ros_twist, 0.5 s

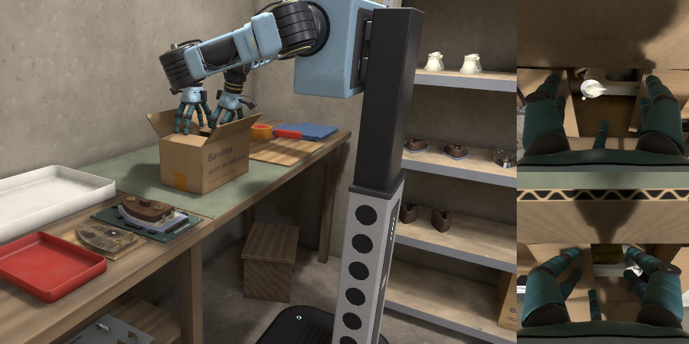R 400 -3 166, 20 -1 -98, -1 100 -1, 62, tips 18 -39 131, 19 40 131, -19 40 131, -19 -40 131. L 495 42 172, -1 1 -100, 1 -100 -1, 112, tips 19 66 131, 19 -66 131, -19 -66 131, -19 66 131. Base. Camera -309 1059 472, 45 -83 -33, -87 -49 3

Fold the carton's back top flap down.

right_twist: {linear: {x: -0.097, y: -0.059, z: 0.160}, angular: {x: 0.00, y: 0.00, z: 0.00}}
right_gripper: {position: 0.063}
right_thumb: {thumb_x: 0.001, thumb_y: -0.005, thumb_z: 0.001}
right_index: {index_x: 0.000, index_y: 0.000, index_z: 0.000}
right_middle: {middle_x: 0.000, middle_y: 0.000, middle_z: 0.000}
right_ring: {ring_x: 0.000, ring_y: 0.000, ring_z: 0.000}
left_twist: {linear: {x: -0.001, y: -0.002, z: -0.006}, angular: {x: 0.00, y: 0.00, z: 0.00}}
left_gripper: {position: 0.111}
left_thumb: {thumb_x: 0.000, thumb_y: 0.000, thumb_z: 0.000}
left_index: {index_x: 0.000, index_y: 0.000, index_z: 0.000}
left_middle: {middle_x: 0.000, middle_y: -0.002, middle_z: 0.000}
left_ring: {ring_x: 0.000, ring_y: 0.000, ring_z: 0.000}
cmd_vel: {linear: {x: 0.000, y: 0.000}, angular: {z: 0.000}}
